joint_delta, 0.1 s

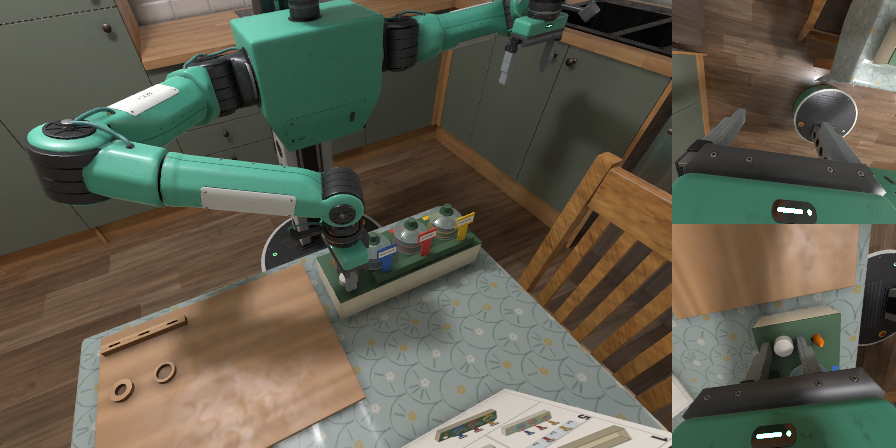R joints 103 37 -110 109 -84 76 -20, 542 -147 84, -1 0 -100, -100 1 1, 38. L joints 96 91 -62 129 112 -116 42, 338 442 285, 0 1 -100, 0 -100 -1, 110. Torso joints 518. Camera 913 -303 635, -66 26 -71, 42 91 -6

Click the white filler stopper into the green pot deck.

R502500502500503503499500
